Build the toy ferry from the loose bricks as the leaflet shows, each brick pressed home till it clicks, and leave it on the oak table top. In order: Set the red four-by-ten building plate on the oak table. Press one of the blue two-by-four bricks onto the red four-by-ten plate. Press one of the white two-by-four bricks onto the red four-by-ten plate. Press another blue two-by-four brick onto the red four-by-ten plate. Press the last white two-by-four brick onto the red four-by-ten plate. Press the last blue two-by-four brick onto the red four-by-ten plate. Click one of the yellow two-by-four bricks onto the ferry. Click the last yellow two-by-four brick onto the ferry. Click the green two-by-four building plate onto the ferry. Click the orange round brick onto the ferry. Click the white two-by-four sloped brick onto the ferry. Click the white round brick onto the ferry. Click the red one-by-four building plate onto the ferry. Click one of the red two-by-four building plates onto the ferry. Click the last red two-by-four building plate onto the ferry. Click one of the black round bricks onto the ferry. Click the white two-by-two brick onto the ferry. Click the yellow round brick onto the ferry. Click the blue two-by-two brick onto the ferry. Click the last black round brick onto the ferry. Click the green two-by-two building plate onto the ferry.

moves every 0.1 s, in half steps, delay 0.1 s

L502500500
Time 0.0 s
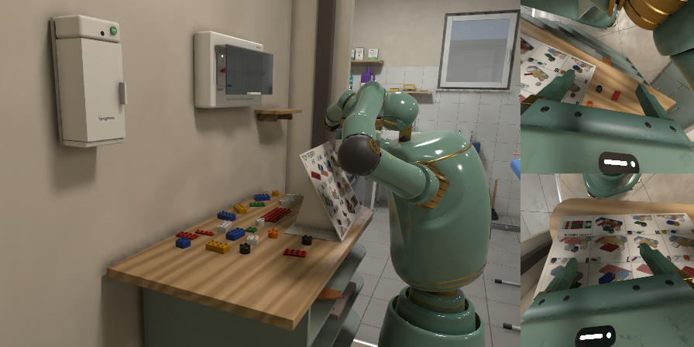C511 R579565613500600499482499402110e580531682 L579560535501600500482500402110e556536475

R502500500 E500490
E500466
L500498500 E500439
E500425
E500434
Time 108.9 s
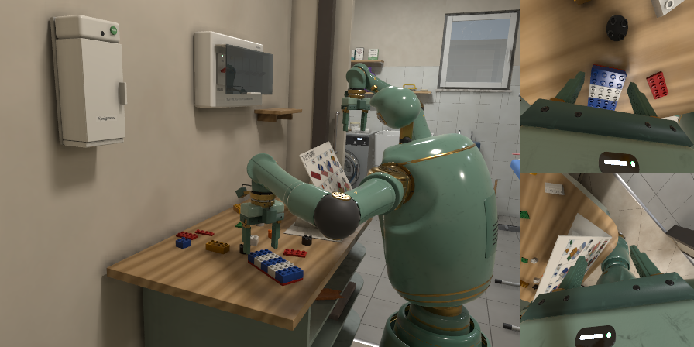C511 R596540660500600500590500543077e658518674 L503606508500600500589500545077e539563447

L441474535500556500500
L427480546500556500500
L420488550500554500500e438480560
L420494550498554500500
L423498547498556502500
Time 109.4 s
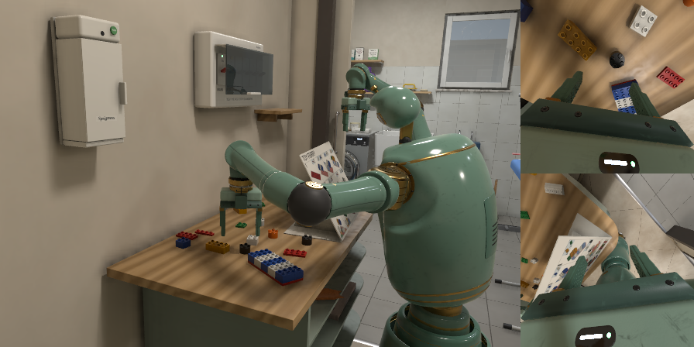C511 R595540660500600500590500543077e658518674 L485601519501600500600499495084e523558463

L440512538500554502500
L458520524500550502500
L478522512500538502500
L491518504500526502500
L498510500500514502500
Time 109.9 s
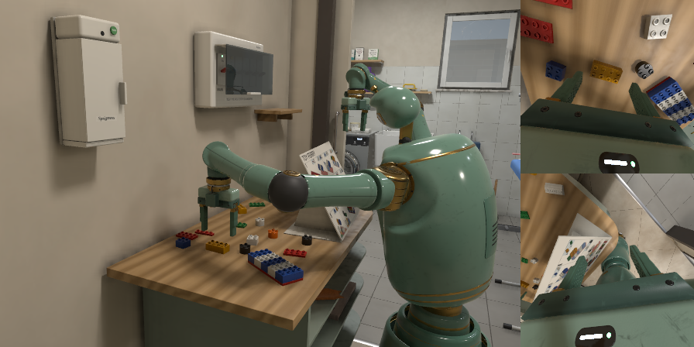C511 R595540660500600500590500543077e658518674 L472604526501600500589499454084e517558471

hold
hold
hold
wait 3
L500512498
L499524496
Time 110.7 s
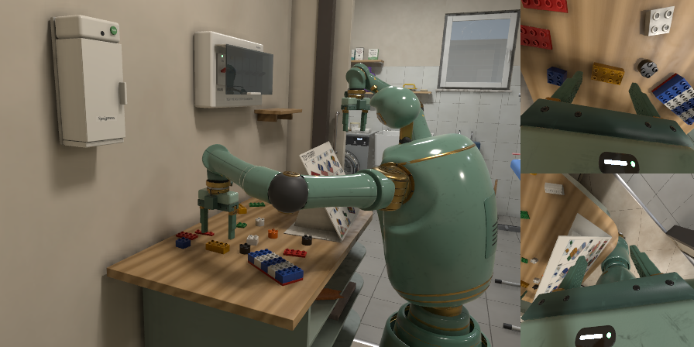C511 R595540660500600499590500543077e658518674 L472606527500600500586500449084e517558471

L502530498
L502530500
L502528500
L502524498
L500512498
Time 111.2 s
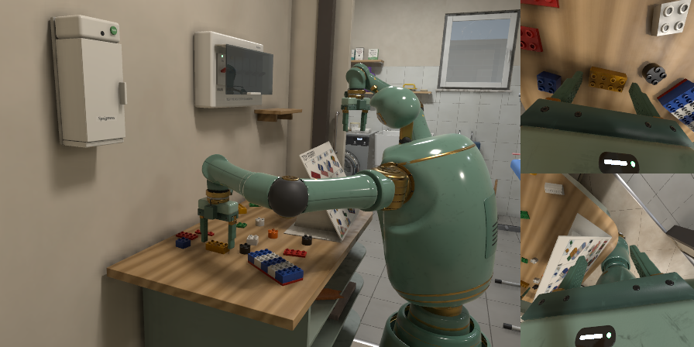C511 R595540660500600499590500543077e658518674 L472614526500600500586500449084e518561470

hold
hold
L502500500500500500460
L502500500500500500460
L500500500500500500460
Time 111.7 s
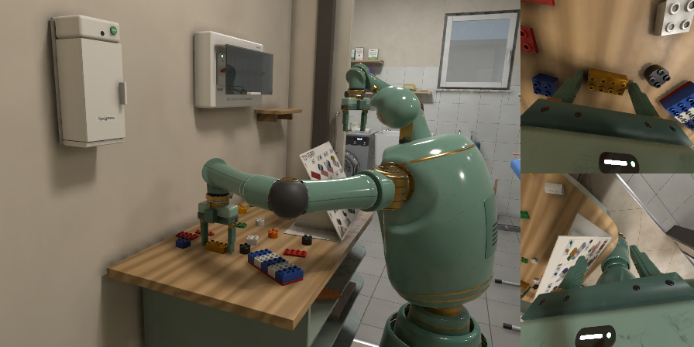C511 R595540660500600500590500543077e658518674 L472615526500600500586500449063e518561470

L500498500500500500490
L500498500500500500490
L502498500500500500490
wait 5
L500480498
L502460498500496500500
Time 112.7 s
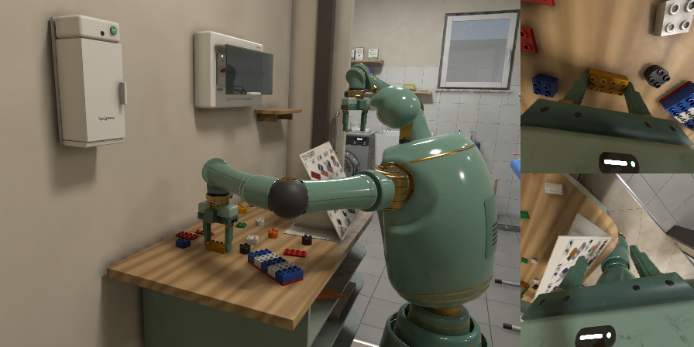C511 R595540660500600499590500543077e658518674 L472615526500600500586500449062e518561470

L507450495500484500500
L518452487500472500500
L540460466500462500500
L563470447500456500500
L576478437500454500500
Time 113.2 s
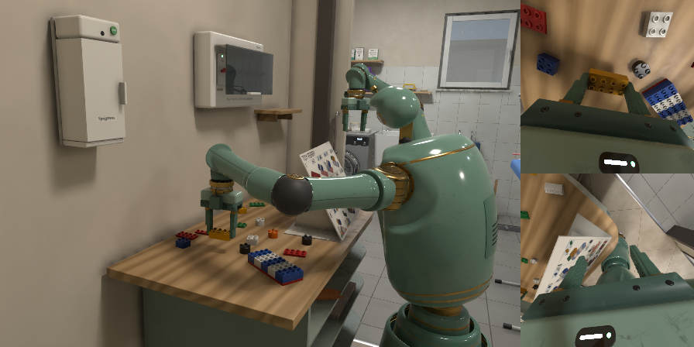C511 R595540660500600499590500543077e658518674 L478603521500600500596501471062e523559462

L579486434500454498500
L581490434500454498500
L581492434500454498500
L581492432500454498500
L579496434500454498500e578528449
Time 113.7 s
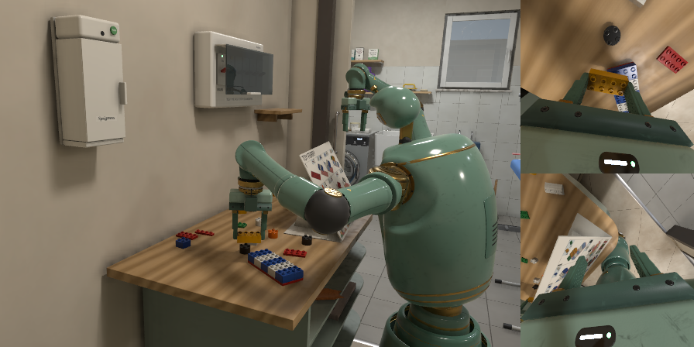C511 R595540660500600499590500543077e658518674 L500599503499600500599501514062e543564445

L571508442500454498500e576530459
L558518453500454498500e566528471
L537522469500464498500
L516522487500476498500
L504512497500488498500
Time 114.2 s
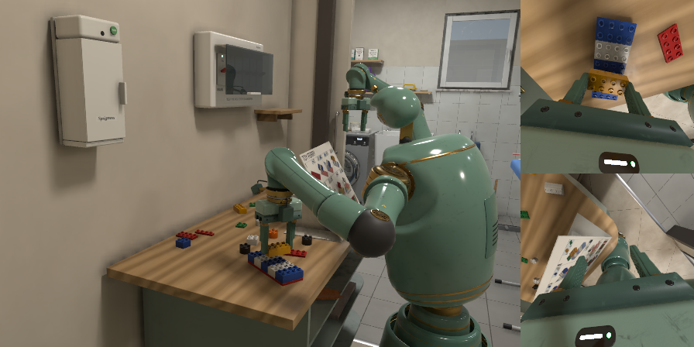C511 R596540660500600499590500543077e658518674 L514603491500600500586500551062e558570437

L502504500500496500500
hold
hold
hold
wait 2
L502508500
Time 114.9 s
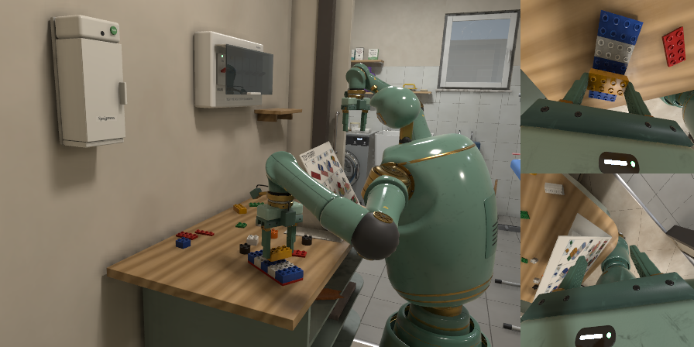C511 R595540660500600500590500543077e658518674 L514604491500600500584500554062e558571437

L502516500
L502514500
L500508500
L500506500
L502506500
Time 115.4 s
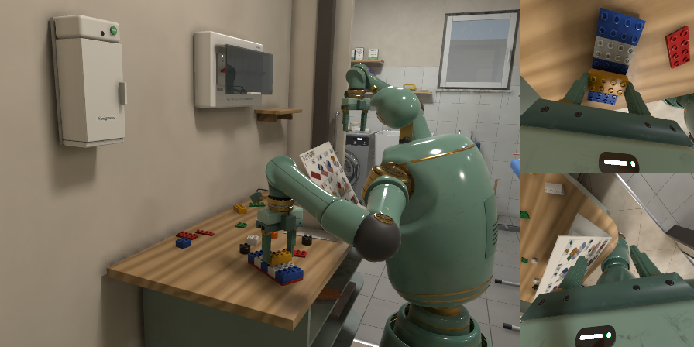C511 R595540660500600500590500543077e658518674 L515607491500600500584500554062e559571437

L502506500
L500508498
L500510498
L500514498
hold
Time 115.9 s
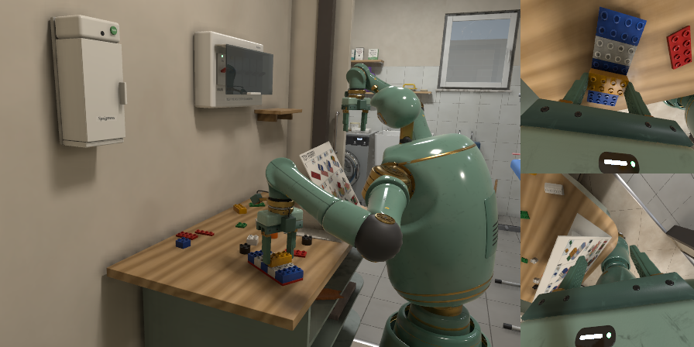C511 R596540660500600499590501543077e658518674 L515608491500600500584500554062e559571437

hold
L500518498
L500520498
L500520498
L500522498
hold
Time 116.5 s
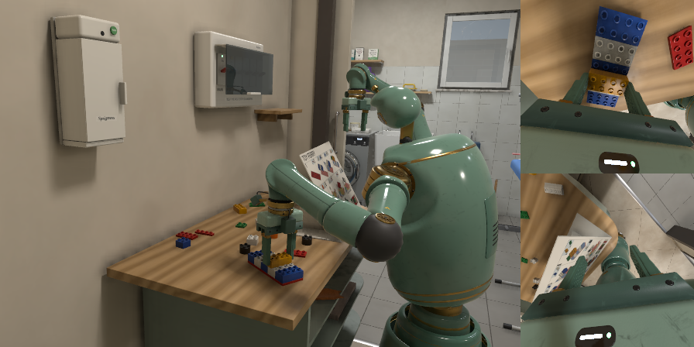C511 R596540660500600499590501543077e658518674 L515609491500600500584500554062e559571437

hold
L500522498502500502500
hold
L500522498498500500500
L500522500495500497500
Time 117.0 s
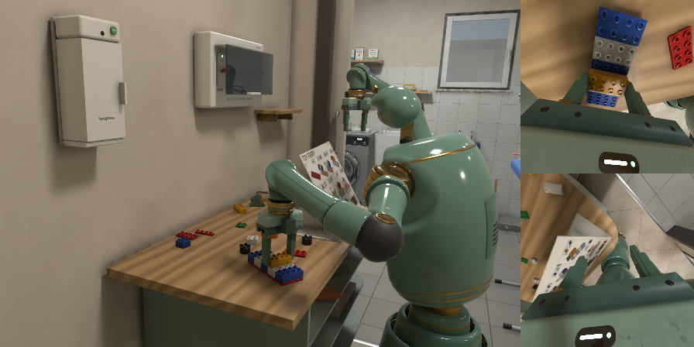C511 R596540660500600499590501543077e658518674 L515609491500600501584500554062e559571437

L500522500495500497500
hold
L500522498498500500500
L502522498500500502500
hold
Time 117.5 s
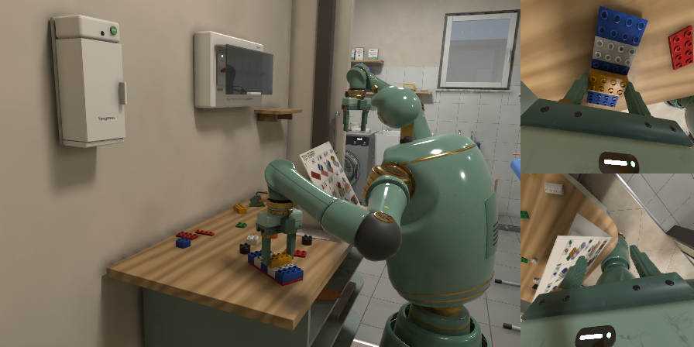C511 R596540660500600499590501543077e658518674 L515609491501600499584500554062e559571437

hold
L500510500
L500502500500500500515
L500500500
hold
hold
